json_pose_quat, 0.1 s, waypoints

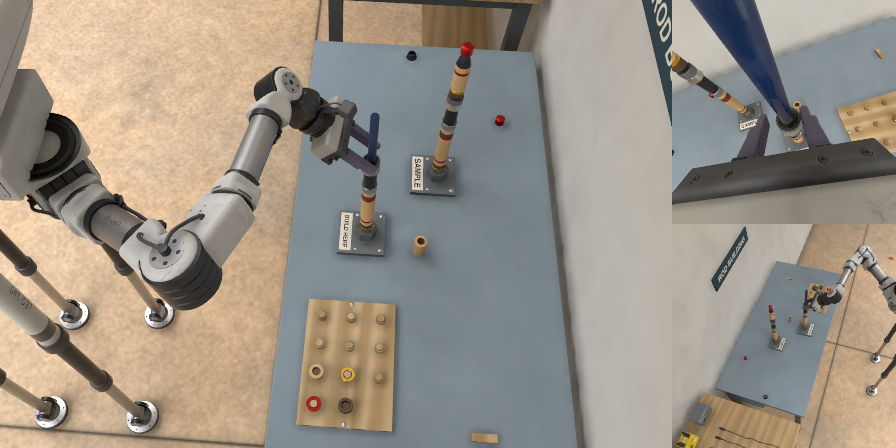R 777 101 296, 73 -11 -68, -15 -99 -1, 44. Base. Camera 725 -598 1267, -1 49 -87, 100 2 0
{"arm": {"position": [0.777, 0.101, 0.296], "rotation": [0.026, 0.913, -0.071, 0.402], "gripper": 0.044}, "base": [0.000, 0.000, 0.000]}

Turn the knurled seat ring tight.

{"arm": {"rotation": [-0.017, 0.915, 0.034, 0.402]}}
